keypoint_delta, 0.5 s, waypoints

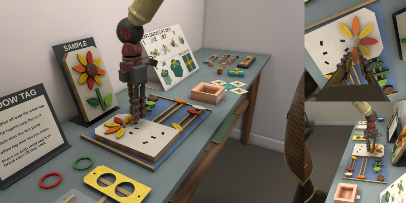R -65 393 731, 2 100 0, -62 1 79, 23. Camera 465, -1 43 90, 100 3 0

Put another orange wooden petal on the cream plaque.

R500508498490501507506500496
